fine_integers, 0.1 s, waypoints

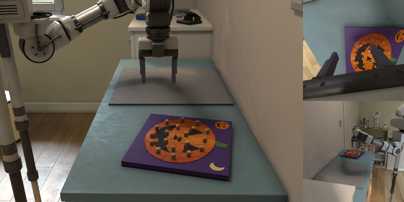R 593 -317 931, 1 0 -100, 96 -27 1, 77. Base. Camera 342 -1174 1229, 24 89 -38, 96 -26 -1
59308,-31743,93075,25014,18946,135,7749,0,0,0

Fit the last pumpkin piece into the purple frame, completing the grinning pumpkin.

58106,-30944,93675,25190,18891,-25,11000,-20,18,2
